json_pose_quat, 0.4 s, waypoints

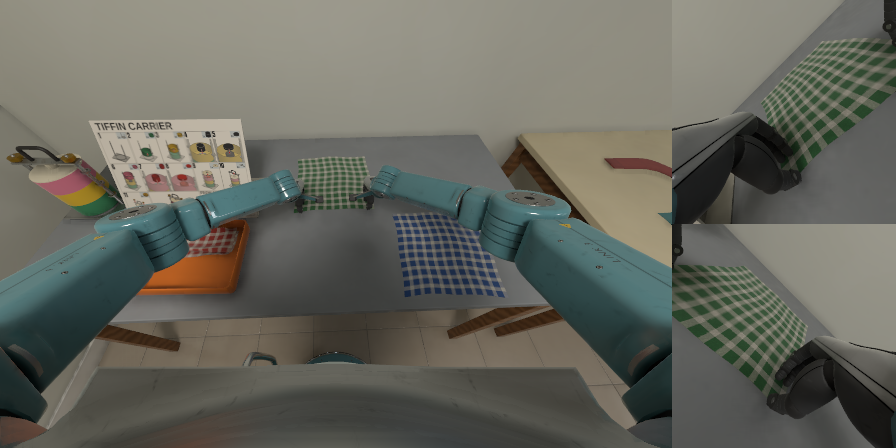R 632 -110 19, 0 0 -100, 100 3 0, 22, tips 15 28 124, 21 65 125, 4 66 125. L 617 122 19, 0 0 -100, -100 -8 0, 23, tips 15 -28 125, 21 -65 125, 4 -65 126. Base. Head 0 55. Camera 127 0 611, 57 0 -82, 0 -100 0
{"right": {"position": [0.632, -0.110, 0.019], "rotation": [0.001, -0.697, -0.717, -0.001], "gripper": 0.022, "thumb": [0.015, 0.028, 0.124], "index": [0.021, 0.065, 0.125], "middle": [0.004, 0.066, 0.125]}, "left": {"position": [0.617, 0.122, 0.019], "rotation": [0.000, 0.736, -0.677, 0.000], "gripper": 0.023, "thumb": [0.015, -0.028, 0.125], "index": [0.021, -0.065, 0.125], "middle": [0.004, -0.065, 0.126]}, "base": [0.000, 0.000, 0.000], "head": [0.001, 0.961]}

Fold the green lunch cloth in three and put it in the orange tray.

{"right": {"position": [0.632, -0.110, 0.016], "rotation": [-0.003, -0.696, -0.718, -0.005], "thumb": [0.015, 0.029, 0.124], "index": [0.022, 0.065, 0.125]}, "left": {"position": [0.618, 0.122, 0.016], "rotation": [-0.003, 0.735, -0.679, 0.004], "gripper": 0.022, "index": [0.021, -0.066, 0.125], "middle": [0.004, -0.066, 0.126]}, "head": [0.001, 0.960]}
